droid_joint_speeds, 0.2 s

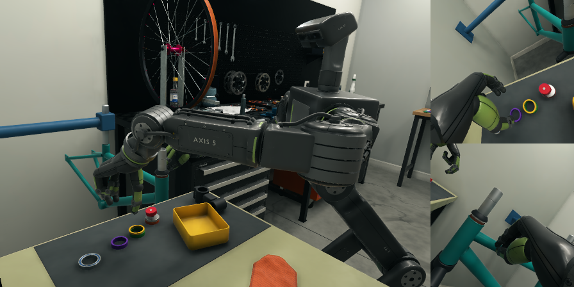R joints 13 31 -28 117 -164 29 -160, 526 -92 17, 62 35 -70, 61 33 72, 0, tips 15 42 124, 22 51 126, 4 50 125, -12 51 122, -28 53 109. L joints 102 60 -100 85 104 -53 -13, 570 308 94, 1 -1 -100, -82 57 -1, 52, tips 15 -13 124, 23 -80 125, 6 -81 125, -10 -40 65, -21 -39 59. Torso joints 350. Base. Camera 414 896 414, -6 -96 -28, -100 5 6

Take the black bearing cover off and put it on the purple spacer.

[0.00, 0.00, 0.00, 0.00, 0.00, 0.00, 0.00, 1.00, 0.000, 0.000, 0.000, 0.000, 0.000, 0.000, 0.000, 0.000, 0.000, 0.000, 0.000, 0.000, 0.000, 0.000, 0.000, 0.18, -0.21, 0.05, 0.35, -0.30, -0.10, 0.71, 0.45, 0.000, 0.000, 0.000, 0.000, 0.000, 0.000, 0.000, 0.000, 0.000, 0.000, 0.001, 0.007, 0.000, 0.000, 0.000, 0.001, 0.000, 0.000, 0.00]
